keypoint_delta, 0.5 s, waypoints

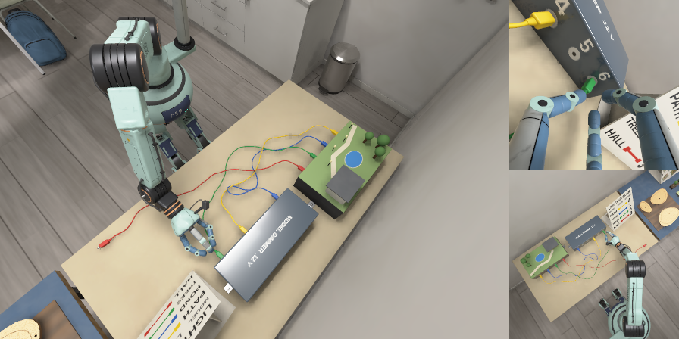R -101 812 127, 65 42 -63, -45 -45 -77, 26, tips 0 -21 147, 18 10 146, -19 11 147. Base. Camera 880, 5 89 45, 100 -6 0

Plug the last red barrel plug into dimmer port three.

R435493560412507428372505457t500500500i500500500m500500500 B500500500
